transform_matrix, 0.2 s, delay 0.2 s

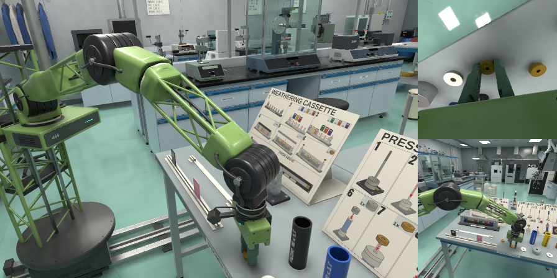R 1068 -386 3, 0 1 -100, -53 85 1, 27. Base. Camera 1138 -853 519, -29 87 -40, 95 30 -4
matrix: -0.848 -0.530 -0.003 1.068 -0.530 0.848 0.006 -0.386 0.000 0.007 -1.000 0.003; gripper: 0.027
base: 0.000 0.000 0.000

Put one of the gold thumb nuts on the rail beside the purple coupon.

matrix: -0.846 -0.534 -0.003 1.068 -0.534 0.846 0.006 -0.386 0.000 0.007 -1.000 0.043; gripper: 0.000
